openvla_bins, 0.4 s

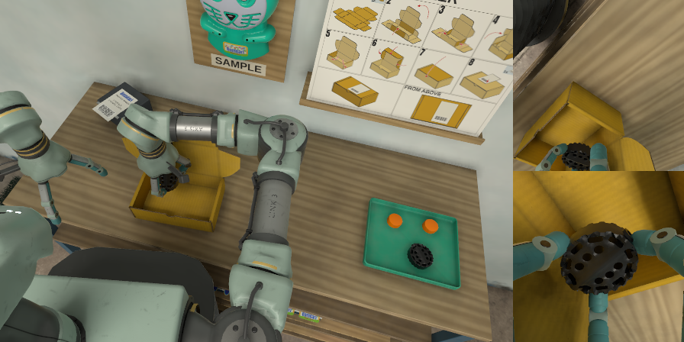R -232 18 910, -2 45 89, -94 29 -17, 54, tips 0 -34 146, 31 18 146, -31 18 146. L -434 35 801, -4 54 84, -87 -44 24, 142, tips 0 82 147, 70 -41 147, -71 -41 147. Base. Camera 884, 4 -54 -84

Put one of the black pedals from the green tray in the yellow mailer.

127 146 156 128 128 128 71 128 128 128 128 128 128 128 128 128 128 128 128 128 128 128 254 128 128 128 128 128 128 128 128 128 128 128 128
